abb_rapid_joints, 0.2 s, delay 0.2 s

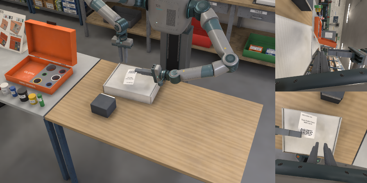R joints 117 29 -118 113 -73 69 70, 537 -119 997, 0 0 -100, 9 -100 0, 20. L joints 63 45 -87 106 -15 25 0, 552 -16 956, 4 -99 -11, 21 -10 97, 0. Torso joints 691. Base. Camera 1958 737 2183, -66 -35 -66, -45 89 -3
T_ROB_R: MoveAbsJ [117.2,28.6,-117.9,113.4,-72.5,68.5,70.4], vmax, fine, tool0;
T_ROB_R: g_MoveTo 19.9;
T_ROB_L: MoveAbsJ [63.1,45.0,-87.5,106.2,-15.4,24.8,0.3], vmax, fine, tool0;
T_ROB_L: g_MoveTo 0.1;
Set_torso [691.1];
Set_base [0.0,0.0,0.0];

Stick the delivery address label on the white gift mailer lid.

T_ROB_L: MoveAbsJ [57.3,51.4,-86.4,117.6,-16.6,17.9,-2.6], vmax, fine, tool0;
T_ROB_L: g_MoveTo 0.0;
